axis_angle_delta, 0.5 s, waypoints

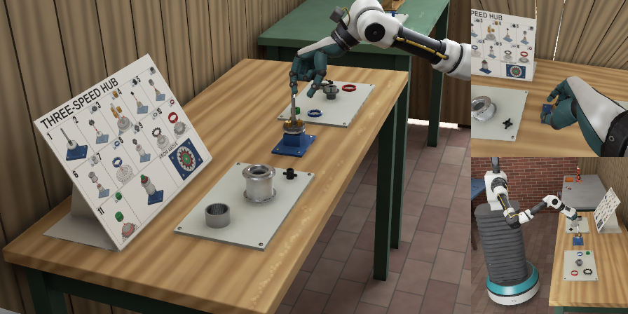R 548 -435 175, 24 41 -88, 88 -48 1, 15, tips 15 26 124, 15 68 126, 7 44 74, -10 40 66, -22 39 60. Base. Camera 428 1012 735, 18 -88 -45, -98 -17 -6

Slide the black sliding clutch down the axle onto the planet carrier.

position: -0.8 11.1 -11.3; rotation: 0.31 -0.28 -0.91 34.3; gripper: 1.5; thumb: 0.0 0.0 0.0; index: 0.0 0.0 0.0; middle: 0.0 0.0 0.0; ring: 0.0 0.0 0.0; little: 0.1 0.0 -0.1
base: 0.0 0.0 0.0
